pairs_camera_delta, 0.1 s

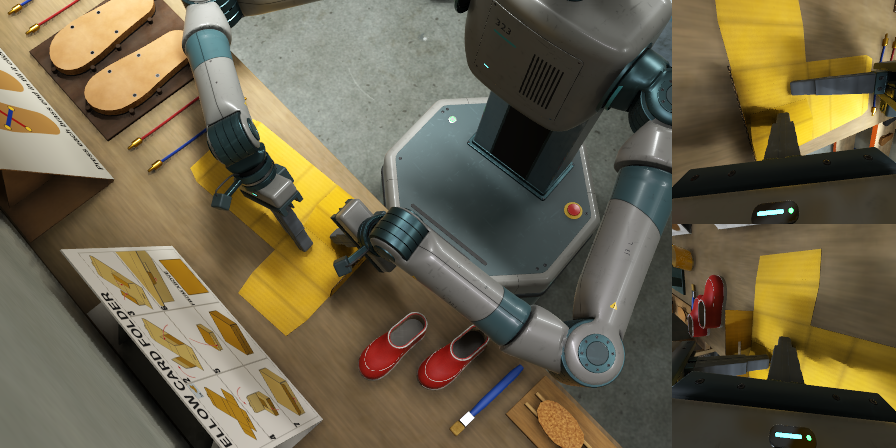R -59 33 1488, 42 67 61, -61 -29 74, 0. L 6 22 1487, -35 2 94, -65 -72 -23, 0. Base. Camera 1414, 1 -37 -93

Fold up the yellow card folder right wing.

R: position x=+2 y=+2 z=+7 rotation rx=+0.8 ry=+0.1 rz=-0.2 | L: position x=-1 y=-9 z=-27 rotation rx=-0.4 ry=+0.1 rz=-0.2 | base forward=+0 left=+0 turn_left=+0.0
